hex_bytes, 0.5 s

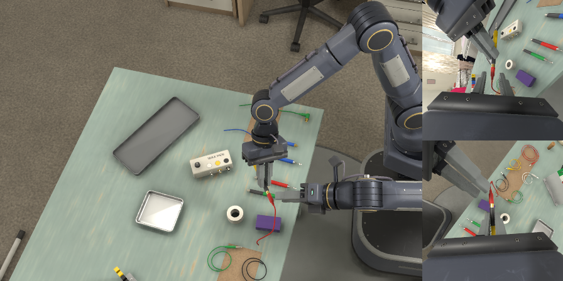R -3 1352 645, -6 85 -52, -91 -26 -33, 10. L 44 1344 593, -88 43 21, 47 87 17, 29. Camera 2313, -9 86 50, 99 11 0

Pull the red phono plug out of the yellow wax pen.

7EC8067FF800800800FFE7FB80680C800800800BDA
